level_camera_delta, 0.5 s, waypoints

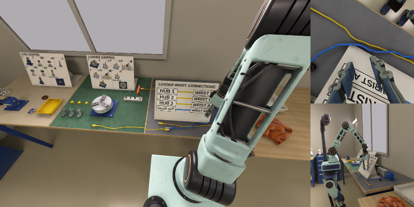R 364 585 380, 1 100 0, -76 1 -65, 36. Base. Camera 1560, 0 79 62, 100 0 0

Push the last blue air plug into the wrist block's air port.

R339532464499434501500
